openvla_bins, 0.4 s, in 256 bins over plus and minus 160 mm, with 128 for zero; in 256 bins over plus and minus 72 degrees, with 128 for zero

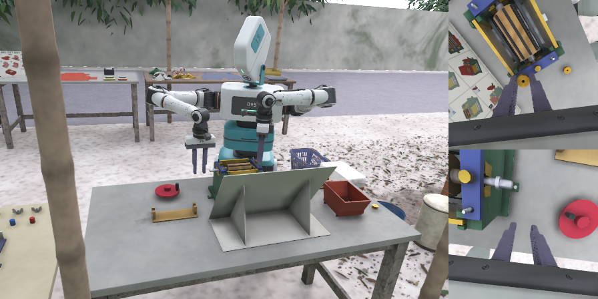R -113 96 1478, -5 93 38, -96 6 -28, 30. L 154 38 1408, -5 93 37, 14 -36 92, 25. Base. Camera 748, 5 -93 -37

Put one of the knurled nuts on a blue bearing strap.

128 128 128 128 128 128 61 128 136 130 128 128 128 1 128 128 128
